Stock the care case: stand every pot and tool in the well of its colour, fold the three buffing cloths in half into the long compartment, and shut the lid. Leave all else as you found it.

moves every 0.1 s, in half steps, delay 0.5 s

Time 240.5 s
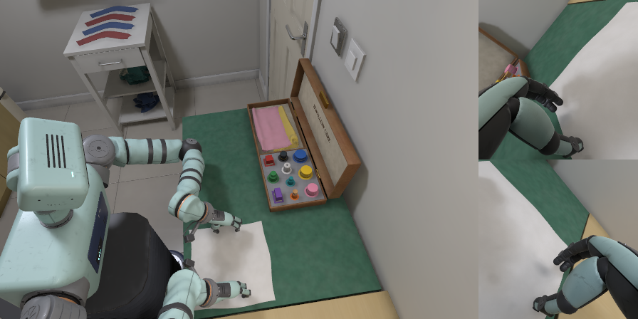C553 R480713286502600500599498511051t513507605i518571605m503571605e452621226 L475713334502600500401502489051t513493604i518429605m503429605e441690402

L498500502
hold
hold
Rt500506500i500494500m500494500 Lt500493500i500506500m500506500
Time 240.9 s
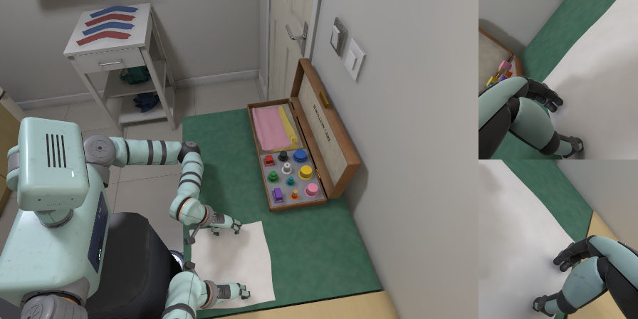C553 R480717286502600500599498511051t513507605i518571605m503571605e454625226 L475717334502600500401502489051t513493604i518429605m503429605e439694402

Rt500512500i500489500m500489500 Lt500488500i500511500m500511500
Rt500513500i500488500m500488500 Lt500487500i500512500m500512500
Rt500501500i500488500m500488500 Lt500488500i500512500m500513500
Rt500506499i500497499m500498499 Lt500499500i500505500m500506500
Rt501519496i500491497m501496498 Lt500503500i500505500m500506500
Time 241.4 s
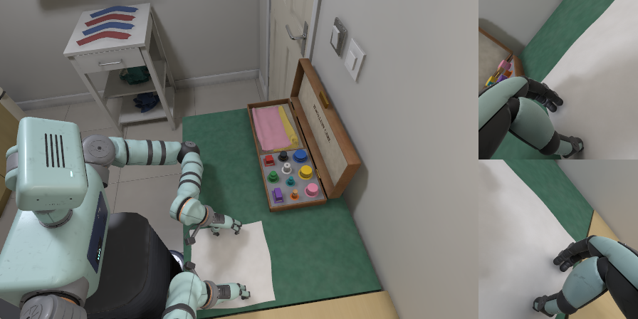C553 R480717286501600500599499511051t513508605i518571605m503571605e455625226 L475717334502600500401502489051t513493604i518429605m503429605e438694402

Rt502530493i499486495m501494497 Lt500493499i500505499m500503499
Rt503530492i499486496 Lt501482497i500511497m500506498
Rt502520493i499489496m500492498 Lt502471492i499516494m500509496
R498496502t501511496i500492498m500493499 Lt503471491i499516494m500509497
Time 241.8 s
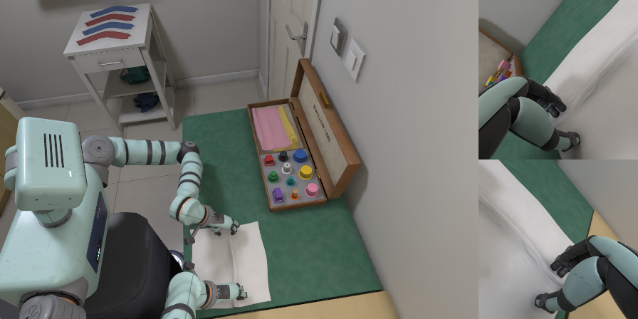C553 R479717286501600500599499511034t513511605i518557606m503558606e455625226 L475717334502600500401502489031t513485605i518442606m503441606e438694402

Rt501511496i500490497 Lt502480493i499512496m500507498
Ri500490497m500496500 Lt501487495m500505499
Rt501508497i500491498 Lt501489496
Rt500504499i500494499m500498500 Lt501493498i500507499m501503500
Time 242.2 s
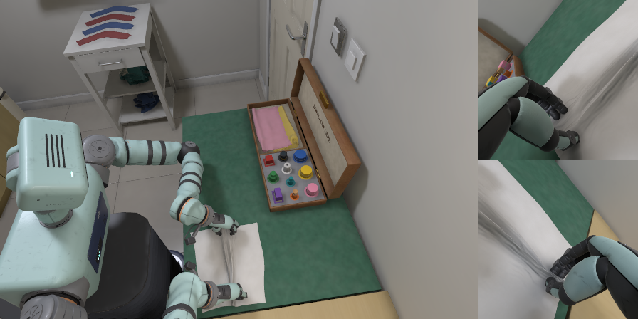C553 R480718286502600500599498511002t514534600i517547602m504551602e455625227 L475717334502600500401502489012t514474603i518452603m503448604e438694402

Rt500501501i500496500m500499501 Lt500496499i500505499m501502500
Rt499499501i499497500 Lt500499500i500503500m500501501
Rt499498501i500498500 Lt499500501i500502500
Lt499502501i500501500
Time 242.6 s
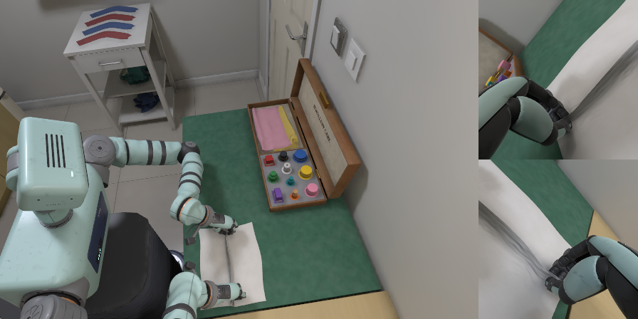C553 R480717286502600500599498511000t514534601i517547603m504548603e455625227 L475717334502600500401502489001t514468602i517455603m503453603e438694402

Rt500498501i500499500 Li501501500
Rt500498501i500501500m500500501 Lt500502501
Rt500498501 Li500500501m500500501
Lt500502501i500499501
Rt500498501
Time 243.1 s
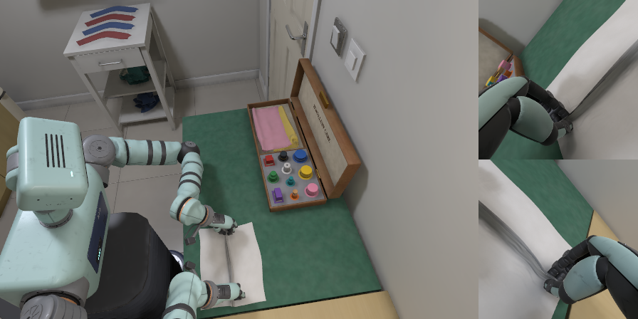C553 R480717286502600500599498511002t513531603i518545604m504547604e455625227 L475717334502600500401502489003t513470603i517456604m503453604e438694402

Ri500500501 Li500500501m500501500
hold
Rt500501500i500498500m500499500 Lt500498500i500502500m500502500
Rt500506498i500495498m500497499 Lt500493498i500505498m500503499
Rt501511496i499492496m500495498 Lt501488496i499508496m500505498
Rt501511496i499492497 Lt501488496i499508496
hold
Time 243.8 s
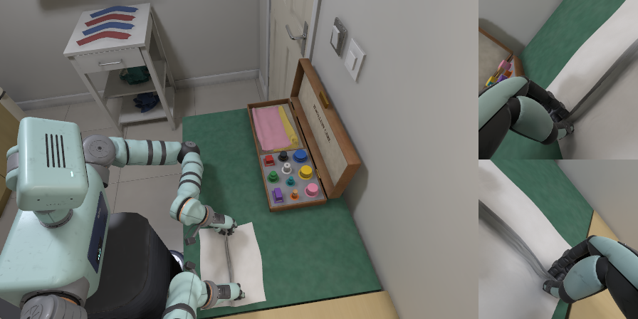C553 R480717286502600500599498511004t513530604i518546605m504546605e455625227 L475717334502600500401502489004t513471604i518456605m503454605e438694402

Lm501505498
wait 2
L496498499
R498496500i500492497
hold
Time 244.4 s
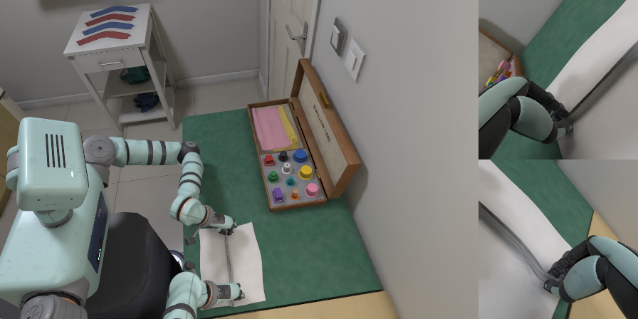C553 R480717286502600500599498511000t513532603i517544605m504545605e455625227 L475717334502600500401502489001t513469603i517457605m503455605e438694402

hold
R498490502t501511496m500496498 L498488502
R498480502 L498480502
R498470500 L498472500
R498466500 L496464499
R500462502 L496460499
R500460502 L498458502
R500460502 L498458502e520454504
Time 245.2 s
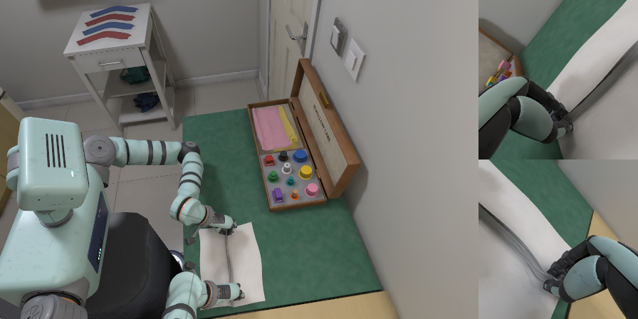C553 R480716286502600500599498511000t513531604i518543605m504545605e454624226 L475716334502600500401502489001t513469603i517457605m504455605e439693402

R500460500 L498460500500498502500e523442507
R500460500500498502500 L498460500e518446504
R500458500 L498458500e513446505
R500458502 L498458502e511444506
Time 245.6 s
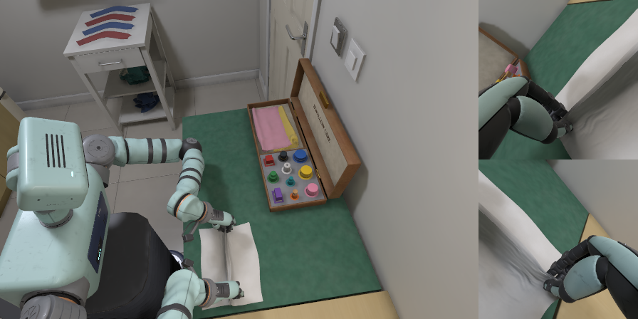C553 R480710286502600500599498511000t513531604i518543605m504545605e451620224 L475710334502600500401502489001t513469604i517457605m504455605e441689402

R500460502 L498458502500500502500
R502460500 L500458502
R504460501500500502500 L500460500
R504460501 L502460500500498500500
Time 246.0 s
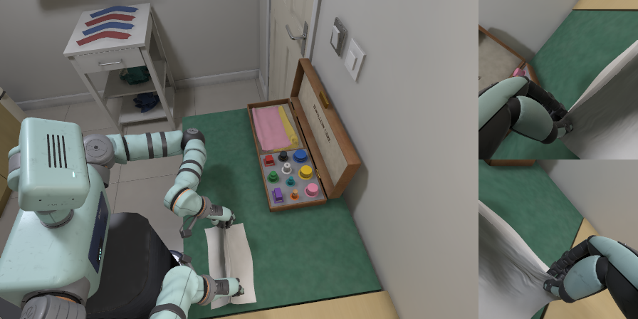C553 R480702286501600500599499512000t513531604i518543605m504545605e446616221 L475702334501600500401501488001t513469604i517457605m504455605e446677403

R505460503500498500500e490498490 L504460501
R508460502e493502492 L508460502
R512462500 L510462502
R512464502 L512462502
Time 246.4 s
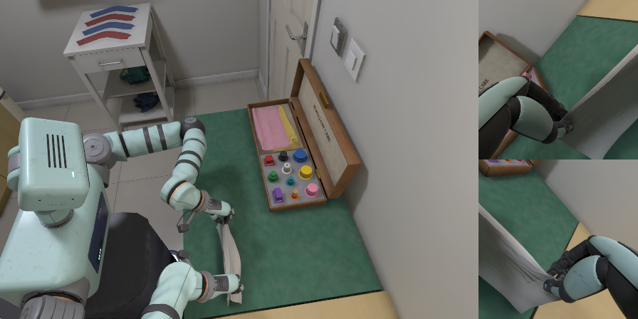C553 R481693286501600500599499512000t513531604i518543605m504545605e442612219 L475693334500600500401500488001t513469604i517457605m504455605e448665404

R513464505 L514464503e503492495
R514466503 L512468502e503496495
R512470502 L511472504500500500500e501494496
R508478502e506504499 L507476504e501496496
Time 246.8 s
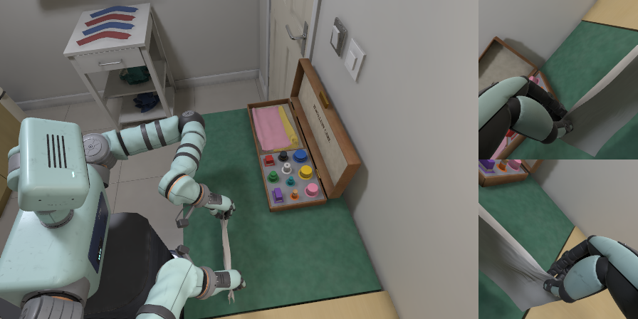C553 R483685286500600500599500513000t513531604i518543605m504545605e439611217 L477685334500600500401500487001t513469604i517457605m504455605e449658404

R504484501e509510498 L504482501
R500492500e506508499
hold
hold
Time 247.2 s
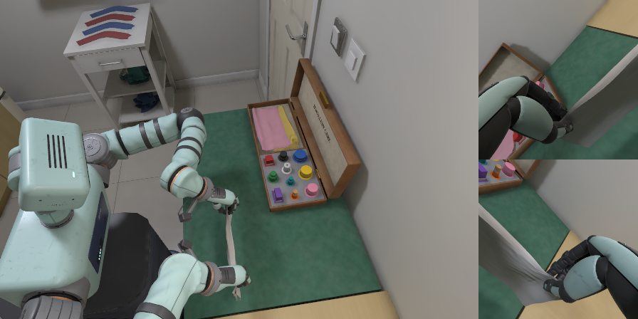C553 R486678287500600500599500513000t513531604i518543605m504545605e437610217 L480678334500600500401500487001t513469604i517457605m504455605e449654403

hold
R498496502
hold
hold
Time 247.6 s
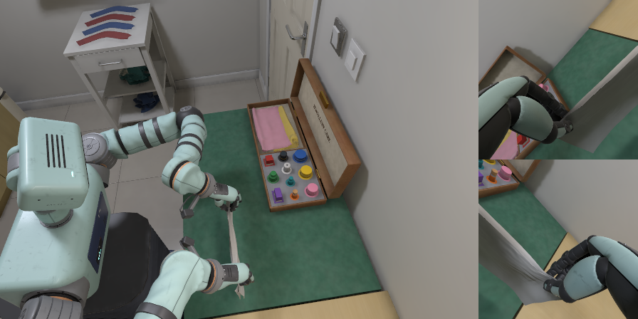C553 R487674287500600500599500513000t513531604i518543605m504545605e437610216 L481674335500600500401500487001t513469604i517457605m504455605e449652403

hold
hold
hold
hold
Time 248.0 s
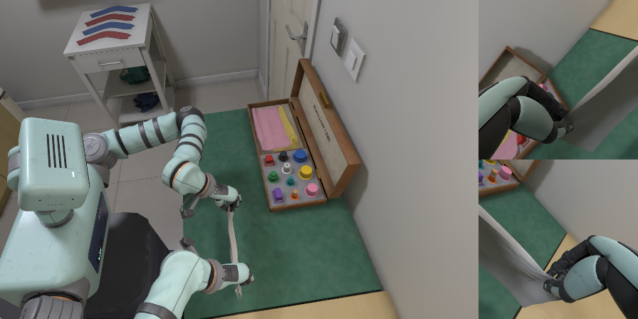C553 R488675287500600500599500513000t513531604i518543605m504545605e437610216 L481674335500600500401500487001t513469604i517457605m504456605e449652403

hold
hold
hold
hold
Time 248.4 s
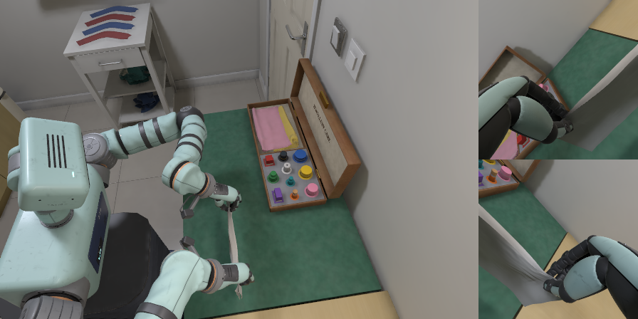C553 R488675287500600500599500513000t513531604i518543605m504545605e437610216 L481674335500600500401500487001t513469604i517457605m504456605e449652403

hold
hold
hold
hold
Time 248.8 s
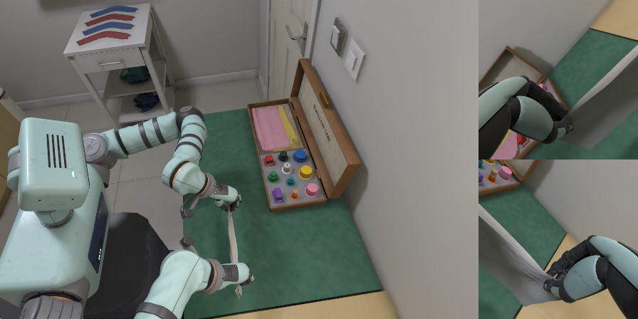C553 R488674287500600500599500513000t513531604i518543605m504545605e437610216 L481674335500600500401500487001t513469604i517457605m504456605e449652403

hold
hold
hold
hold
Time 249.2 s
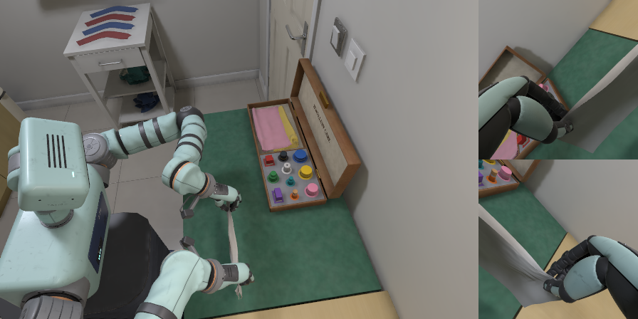C553 R488675287500600500599500513000t513531604i518543605m504545605e437610216 L481674335500600500401500487001t513469604i517457605m504456605e449652403

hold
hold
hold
B500505500
B500513500
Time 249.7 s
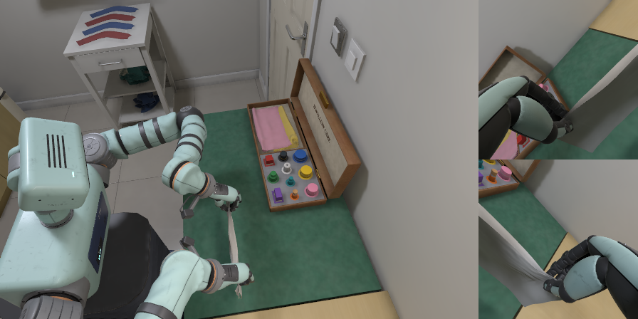C553 R488675287500600500599500513000t513531604i518543605m504545605e437610216 L481674335500600500401500487001t513469604i517457605m504456605e449652403

B500522500
B500530500
B500538500
B500546500
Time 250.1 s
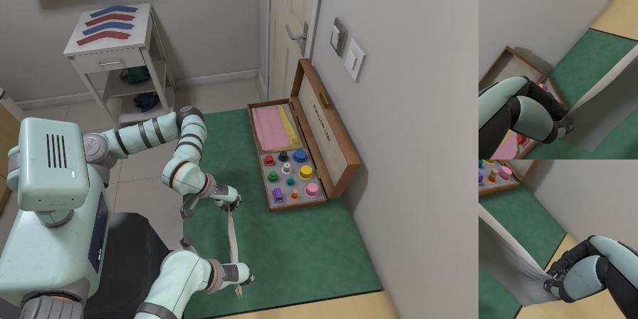C553 R488675287500600500599500513000t513531604i518543605m504545605e437610216 L481674335500600500401500487001t513469604i517457605m504456605e449652403

B500552500
B500557500
B500562500
B500565500
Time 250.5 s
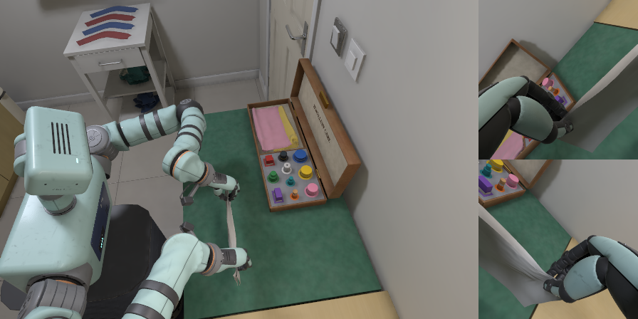C553 R486675298500600500599500513000t513531604i518543605m504545605e436610225 L480674345500600500401500487001t513469604i517457605m504456605e448653412

B500567500
B500569500
B500569500
B500568500
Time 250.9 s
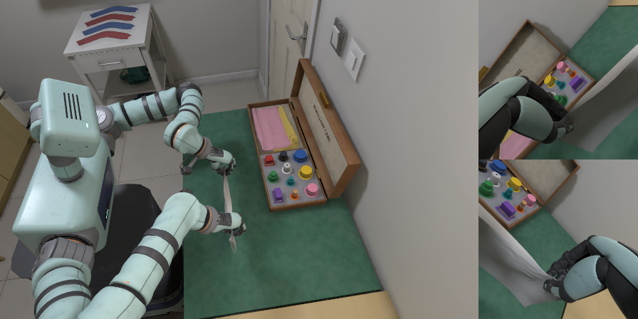C553 R483675325500600500599500513000t513531604i518543605m504545605e432610254 L476674372500600500401500487001t513469604i517457605m504456605e444652441

B500566500
B500563500
B500558500
B500552500
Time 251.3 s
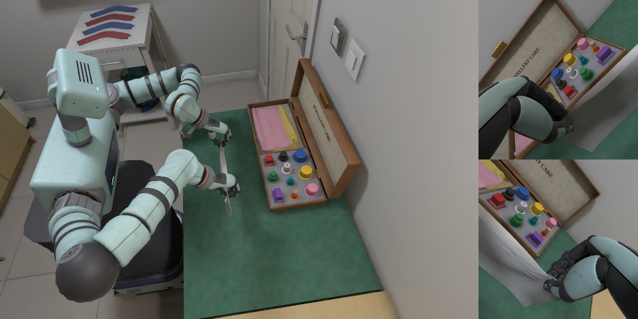C553 R479675351500600500599500513000t513531604i518543605m504545605e429610277 L473674399500600500401500487001t513469604i517457605m504456605e441652463

B500546500
B500539500
B500531500
B500522500
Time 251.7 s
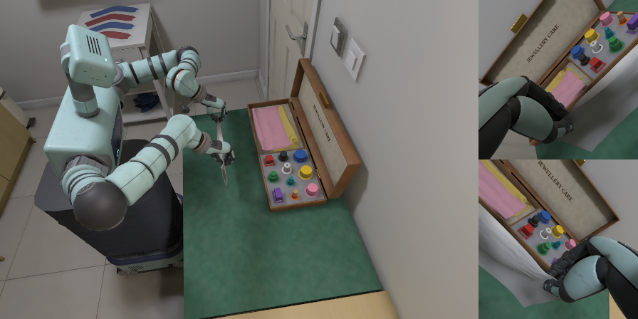C553 R475674380500600500599500513000t513531604i518543605m504545605e425610305 L469674428500600500401500487001t513469604i517457605m504456605e437652492

B500514500
hold
hold
hold
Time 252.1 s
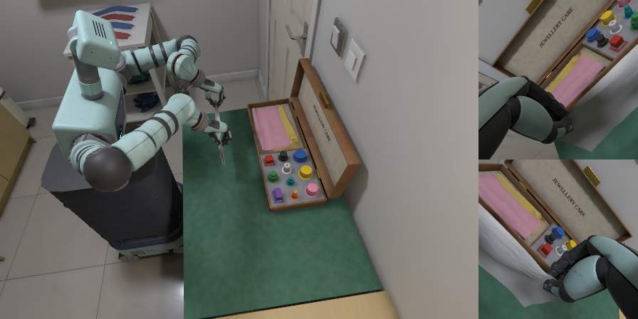C553 R473674399500600500599500513000t513531604i518543605m504545605e423610326 L467674447500600500401500487001t513469604i517457605m504456605e435652513

hold
hold
hold
R505498507 L505498507
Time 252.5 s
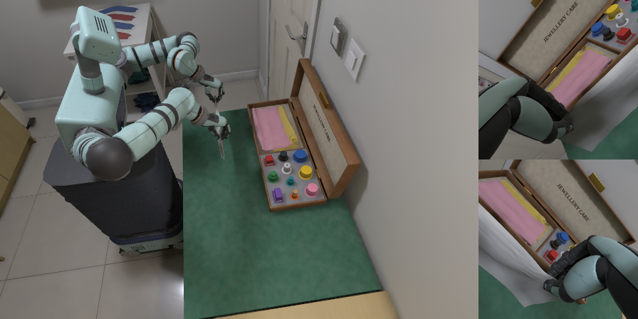C553 R472674404500600500599500513000t513531604i518543605m504545605e422610333 L466674452500600500401500487001t513469604i517457605m504456605e434652519

R514498513 L512498513
R520498521 L520498521
R525498526 L525498526
R529498528 L528500530
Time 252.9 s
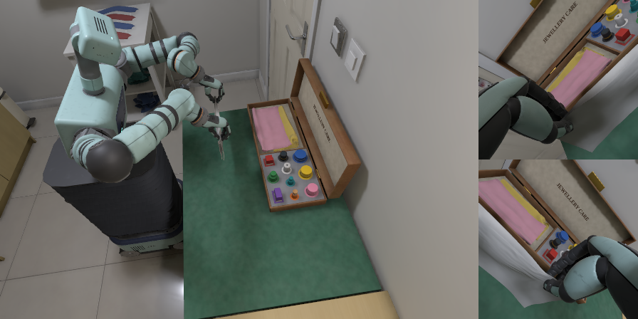C553 R472674403500600500599500513000t513531604i518543605m504545605e422610333 L466674451500600500401500487001t513469604i517457605m504456605e434652519

R530498531 L530500531
R530498531 L531498529e497536504
R531500527 L531498529
R532500525 L531500527
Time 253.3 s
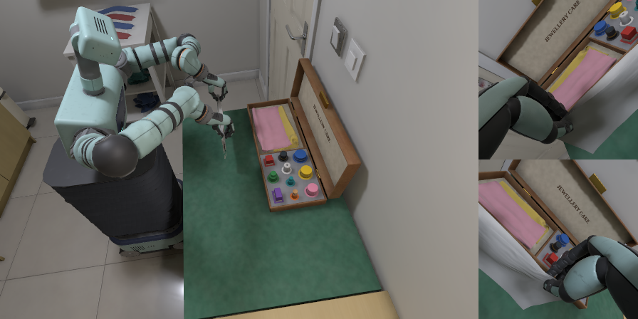C553 R476675406500600500599500513000t513531604i518543605m504545605e424610336 L470675454500600500401500487001t513469604i517457605m504456605e433655520

R534500525 L534502525
R534502523 L534504521
R534504521 L535504520
R537506518 L535504518
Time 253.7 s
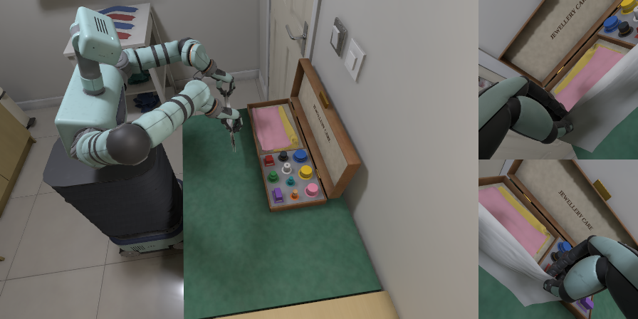C553 R483675413499600500599501513000t513531604i518543605m504545605e430610343 L477675461500600500401499487001t513469604i517457605m504456605e432660523

R538506516 L535506518e501526484
R538508514 L536508514
R538508512 L537510510
R537508508 L537510510
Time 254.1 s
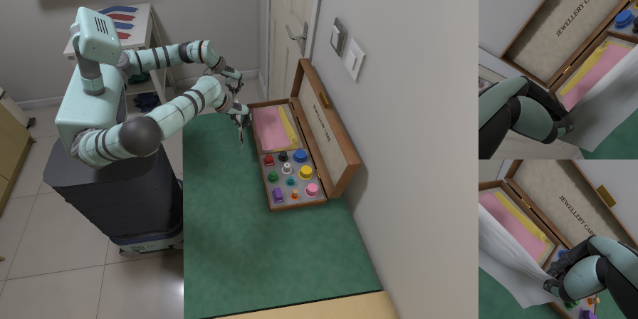C553 R491676418499600500599501513000t513531604i518543605m504545605e435611350 L485676466499600500401499487001t513469604i517457605m504456605e432665523

R537510508 L537508510
R533508509 L533508507
R529506506 L529506506
R522504505 L522502505
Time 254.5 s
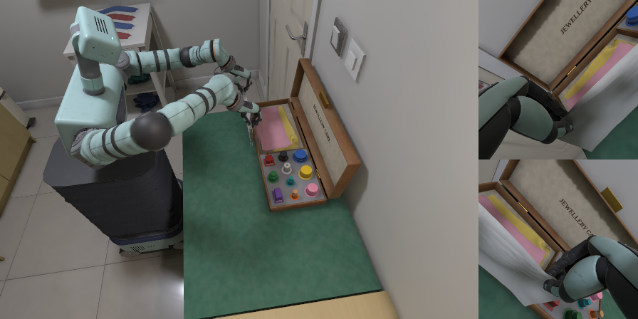C553 R500679422499600500599501513000t513531604i518543605m504545605e439614356 L494678470499600500401499487001t513469604i517457605m504456605e432669520

R512502502 L512500502
R504498501 L504498501
R500496500
hold
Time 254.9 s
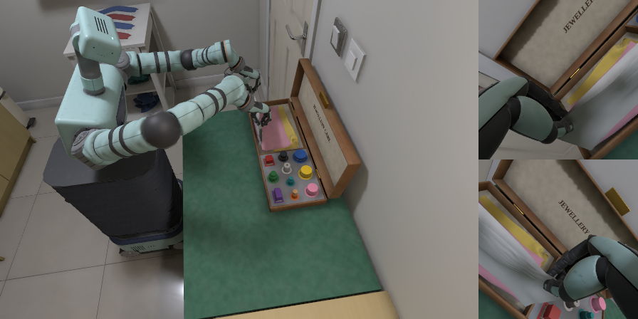C553 R509681424499600500599501513000t513531604i518543605m504545605e443618361 L503681472499600500401499487001t513469604i517457605m504456605e433671517

hold
hold
hold
hold
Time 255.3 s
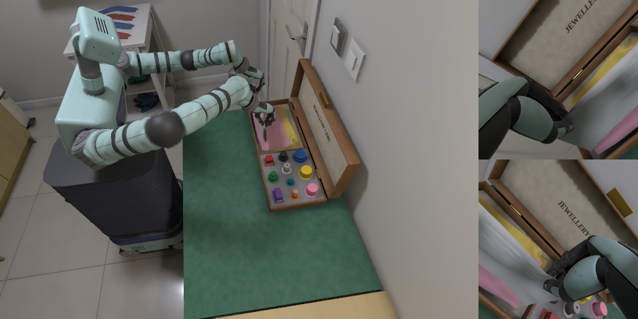C553 R512682425500600500599500513000t513531604i518543605m504545605e444620363 L506682472500600500401500487001t513469604i517457605m504456605e434670516

hold
hold
hold
R500502500 L500502500
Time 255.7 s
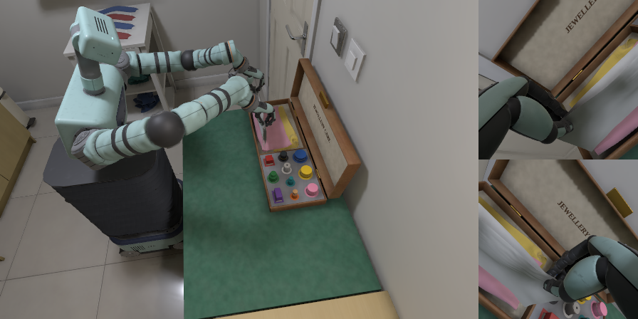C553 R512682425500600500599500513000t513531604i518543605m504545605e444620363 L506682472500600500401500487001t513469604i517457605m504456605e434671516

R504506501 L502506500
R506512501 L506510501
R508516502 L508514502
R510516502 L510516502
R512514502 L512516502
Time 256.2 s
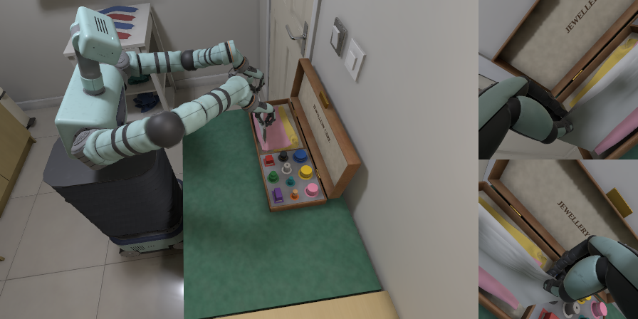C553 R512682425500600500599500513000t513531604i518543605m504545605e444620363 L506682472500600500401500487001t513469604i517457605m504456605e434671516

R512514500 L512514502
R514514501 L514514503
R514514503 L514514501
R514516501 L514514501
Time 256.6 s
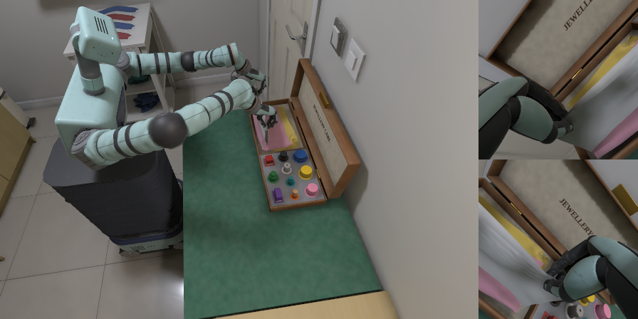C553 R514686425500600500599500513000t513531604i518543605m504545605e446622364 L508686473500600500401500487001t513469604i517457605m504456605e433672515

R514514501 L514514503
R514514503 L514514503
R514514501 L514514503
R514514501 L514514501
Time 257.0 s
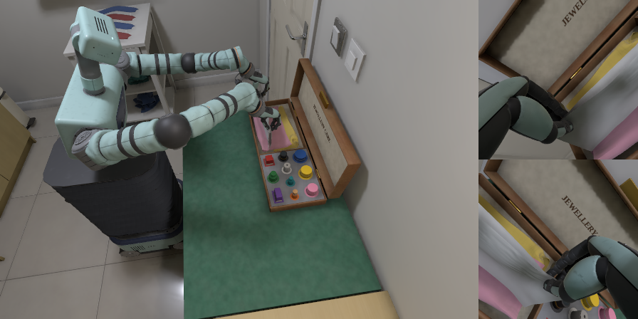C553 R518689425500600500599500513000t513531604i518543605m504545605e447625366 L512690473500600500401500487001t513469604i517457605m504456605e434673514

R514516503 L512514500
R514514503 L512514502
R512512502 L512512502
R508510500 L510510502
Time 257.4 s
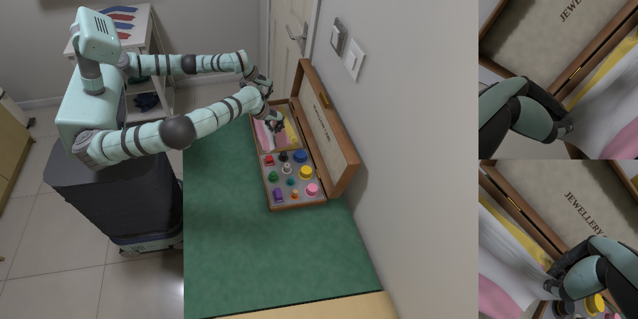C553 R521694426500600500599500513000t513531604i518543605m504545605e449629368 L515694474500600500401500487001t513469604i517457605m504456605e434673512

R506506499 L506506501
R504504501 L502502498
hold
hold
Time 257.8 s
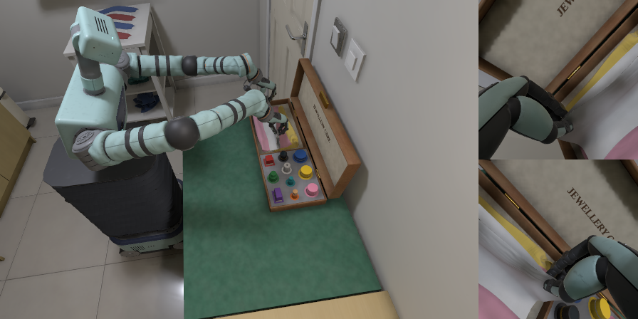C553 R525697426500600500599500513000t513531604i518543605m504545605e451633371 L519698474500600500401500487001t513469604i517457605m504456605e434674510

hold
hold
R502498500 L502500502
R506502499 L506502501
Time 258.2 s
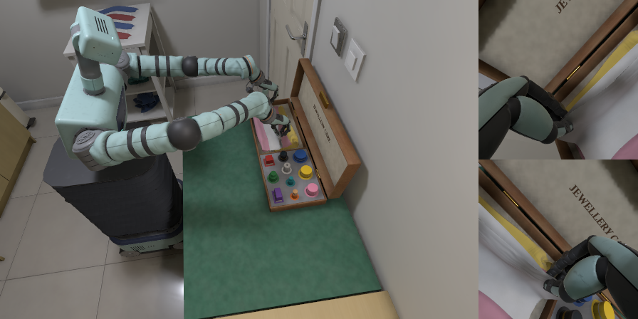C553 R527700427500600500599500513000t513531604i518543605m504545605e451635373 L521700474500600500401500487001t513469604i517457605m504456605e435674509

R510506500 L510504500
R514506501 L512506502
R516506503 L514508503
R516508503 L514510503
R516510501 L514510503
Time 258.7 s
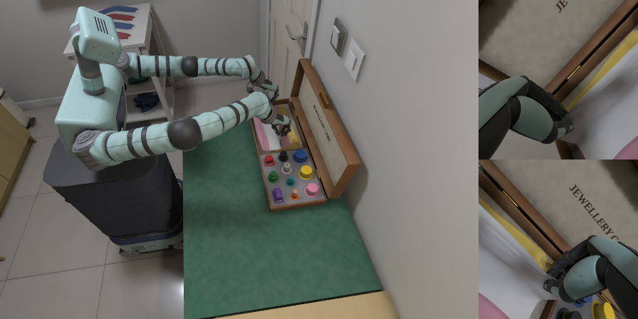C553 R528700427500600500599500513000t513531604i518543605m504545605e452636373 L522700475500600500401500487001t513469604i517457605m504456605e435674508

R516510501 L514510501
R512512502 L512512500
R510514500 L510514502
R508514500 L508512502
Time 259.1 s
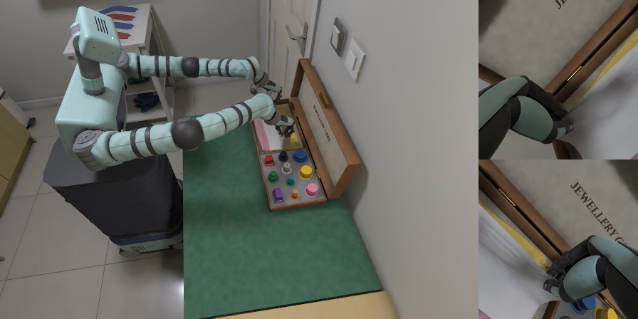C553 R532702427500600500599500513000t513531604i518543605m504545605e452639376 L525702475500600500401500487001t513469604i517457605m504456605e436672506

R506510499 L504510501
R504506501 L502506500
R502504500 L500504500
hold
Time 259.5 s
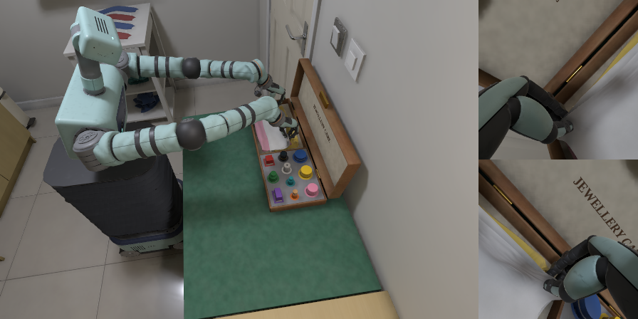C553 R536705428500600500599500513000t513531604i518543605m504545605e453644380 L529706475500600500401500487001t513469604i517457605m504456605e437671501

hold
hold
hold
hold
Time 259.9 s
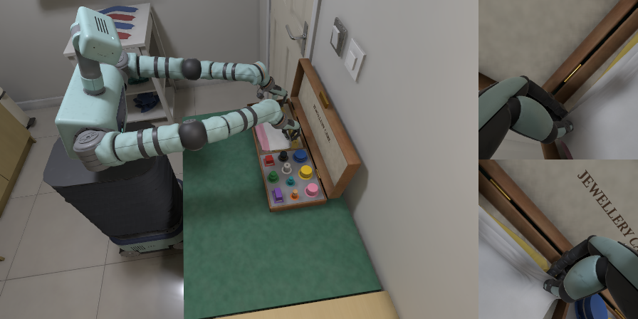C553 R538708428500600500599500513000t513531604i518543605m504545605e453649384 L531709476500600500401500487001t513469604i517457605m504456605e437670498

R492496498 L491496502
hold
L492496500
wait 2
R500496500 L500498500
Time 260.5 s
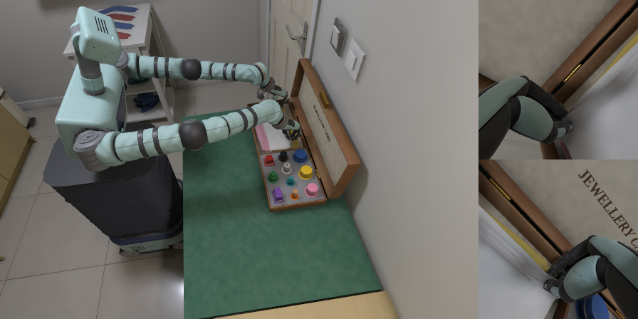C553 R538709428500600500599500513000t513531604i518543605m504545605e453649384 L531709476500600500401500487001t513469604i517457605m504456605e437670497

R506496501 L506498501
R508498502 L508496502
R506498501 L506496501
R500498498 L500496500
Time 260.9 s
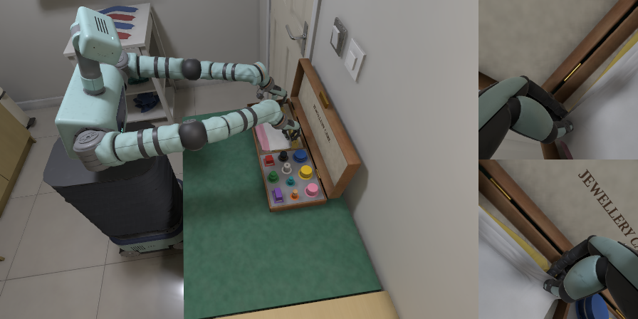C553 R538708428500600500599500513000t513531604i518543605m504545605e453649384 L531709476500600500401500487001t513469604i517457605m504456605e437670498

hold
R494496499 L492494500
hold
hold
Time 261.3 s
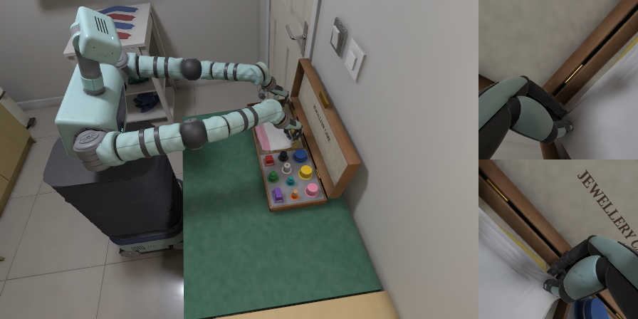C553 R540708428500600500599500513000t513531604i518543605m504545605e453651387 L533709476500600500401500487001t513469604i517457605m504456605e438667494

hold
hold
R490496498 L489496502
L487496501
